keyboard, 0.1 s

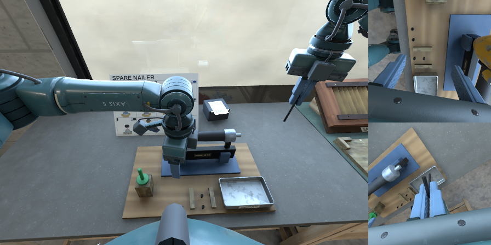R 304 240 355, -1 100 0, 94 1 -34, 4. L -13 372 252, 0 100 0, 18 0 98, 78. Base. Head -3 42. Camera 593, 0 67 74, 100 0 0

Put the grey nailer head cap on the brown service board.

R> x4 L> a1 r14 w16 e10
